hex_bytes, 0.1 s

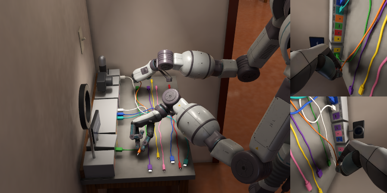R -68 1013 1626, -16 70 69, -95 7 -29, 0, tips 18 45 153, 24 71 155, 9 56 80. L -65 1028 1101, -21 64 -74, 97 3 -24, 0, tips 18 -39 154, 25 -63 154, 9 -55 83. Base. Camera 1084, -2 57 82, 100 4 0

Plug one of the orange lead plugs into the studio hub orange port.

85085076280086571AFFF8008008008008008008008008007C88037FB833849894FFF7FF7FD7F4800800800800800800800800800
